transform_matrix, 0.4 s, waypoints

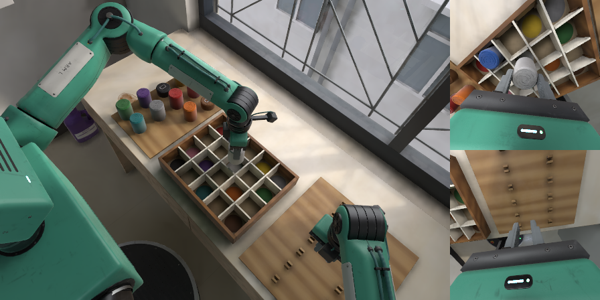R 503 -382 189, 0 0 -100, 1 -100 0, 25. L 580 -1 136, 0 0 -100, -71 -71 0, 52. Base. Camera 191 -337 935, 38 38 -85, 73 -68 2
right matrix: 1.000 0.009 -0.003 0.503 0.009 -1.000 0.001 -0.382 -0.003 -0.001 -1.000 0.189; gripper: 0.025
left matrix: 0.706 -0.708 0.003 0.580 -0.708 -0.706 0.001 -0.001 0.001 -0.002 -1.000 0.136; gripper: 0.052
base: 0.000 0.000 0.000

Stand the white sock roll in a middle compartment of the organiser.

right matrix: 1.000 0.007 0.002 0.503 0.007 -1.000 0.002 -0.382 0.002 -0.002 -1.000 0.189
left matrix: 0.706 -0.708 -0.001 0.578 -0.708 -0.706 -0.007 -0.002 0.004 0.006 -1.000 0.104; gripper: 0.042
base: 0.000 -0.001 0.000
